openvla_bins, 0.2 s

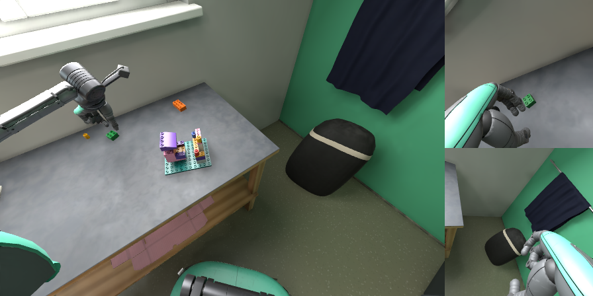R 357 -25 190, 5 61 79, 21 -78 59, 28, tips 16 17 107, 16 76 108, 7 43 74, -10 40 66, -22 40 59. L -374 -80 577, 4 61 79, 82 43 -38, 28, tips 15 -25 124, 24 -69 126, 6 -69 126, -10 -40 66, -22 -39 60. Base. Head 12 40. Camera 507, -5 -61 -79

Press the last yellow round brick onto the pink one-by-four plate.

128 128 128 128 128 128 74 128 128 128 128 128 128 128 128 128 128 128 128 128 128 128 90 125 140 127 117 113 75 128 128 128 128 128 128 128 128 128 128 128 128 128 128 128 128 128 128 128 128
